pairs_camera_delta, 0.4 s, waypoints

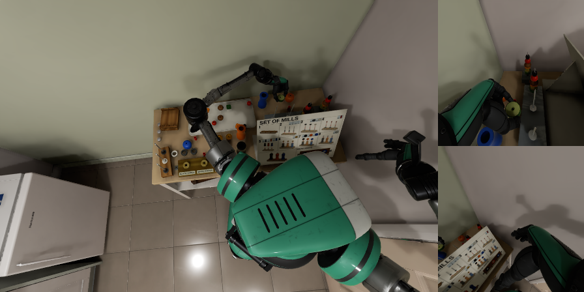R 488 12 629, -24 -10 96, 91 -37 19, 96, tips 15 -12 123, 21 106 124, 4 106 125, -13 107 122, -28 104 102. L 318 -250 1018, 29 66 69, -82 54 -18, 20, tips 15 -21 124, 15 -67 125, 6 -43 68, -10 -41 60, -21 -40 55. Base. Camera 1070, -9 -36 -93

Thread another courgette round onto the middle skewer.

R: position x=+0 y=+0 z=-1 rotation rx=+0.1 ry=+0.0 rz=+0.0 thumb thumb_x=+0 thumb_y=+0 thumb_z=+0 | L: position x=+42 y=+5 z=-42 rotation rx=-0.1 ry=+7.1 rz=+9.8 grip=-15 thumb thumb_x=+0 thumb_y=-4 thumb_z=-1 index index_x=+1 index_y=+5 index_z=-2 middle middle_x=+0 middle_y=+0 middle_z=+0 ring ring_x=+0 ring_y=+1 ring_z=+1 little little_x=+0 little_y=+0 little_z=+0 | base forward=+0 left=+0 turn_left=+0.0
